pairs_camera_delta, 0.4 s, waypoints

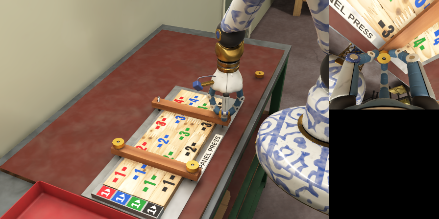R 175 9 1099, 3 81 58, 16 -58 80, 25, tips 0 -21 146, 18 10 146, -17 10 146. Base. Camera 722, -3 -81 -58

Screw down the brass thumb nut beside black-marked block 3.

position x=-1 y=+0 z=-1 rotation rx=+1.7 ry=+42.3 rz=+30.0 grip=-15 thumb thumb_x=+0 thumb_y=+14 thumb_z=-7 index index_x=-20 index_y=-11 index_z=-12 middle middle_x=+19 middle_y=-12 middle_z=-11 | base forward=+0 left=+0 turn_left=+0.0
